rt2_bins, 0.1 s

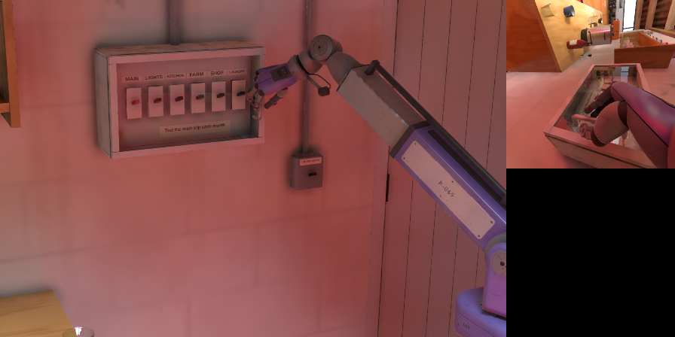R 373 -640 1397, 0 -69 -72, 100 0 0, 19, tips 15 30 122, 21 64 123, 4 64 123, -12 63 120, -28 64 108. Camera 1282 1285 1864, -40 -87 -29, -91 42 1

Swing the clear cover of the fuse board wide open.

0 128 127 127 128 128 128 225 128 129 128 128 128 128 128 127 128 128 126 128 128 126 128
